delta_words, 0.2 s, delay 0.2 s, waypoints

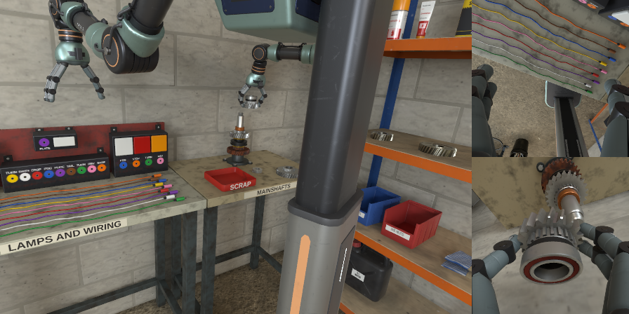R 80 158 1357, -12 95 27, -96 -4 -28, 65, tips 0 -42 145, 12 40 146, -12 41 147. L -464 110 865, 0 100 0, 60 0 80, 126, tips 0 75 145, 12 -74 147, -12 -74 147. Base. Camera 449, 2 30 95, 100 -6 0

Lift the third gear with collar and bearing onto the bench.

R right 80 down 60 cw 14 close 14t500527494i500478496m500477496 L near 1 tipaway 0 B500499500
